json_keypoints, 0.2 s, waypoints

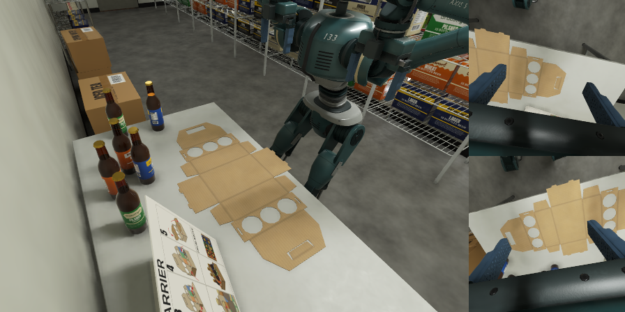R 350 43 1233, 0 0 -100, 0 100 0, 110. L 295 368 1215, 0 0 -100, 0 100 0, 110. Base. Camera 895 734 1507, -38 -66 -65, -87 49 1
{"right": {"points": [349.8, 42.7, 1353.4, 349.8, -22.0, 1233.3, 349.8, 108.0, 1233.5]}, "left": {"points": [294.5, 368.1, 1334.7, 294.5, 433.1, 1214.7, 294.8, 303.1, 1214.7]}, "base": [0.0, 0.0, 0.000]}

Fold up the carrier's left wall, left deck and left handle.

{"right": {"points": [349.4, 42.8, 1353.5, 349.4, -22.0, 1233.4, 349.5, 108.0, 1233.6]}, "left": {"points": [294.1, 368.2, 1334.8, 294.2, 433.2, 1214.8, 294.4, 303.2, 1214.8]}, "base": [7.2, 32.6, 0.003]}
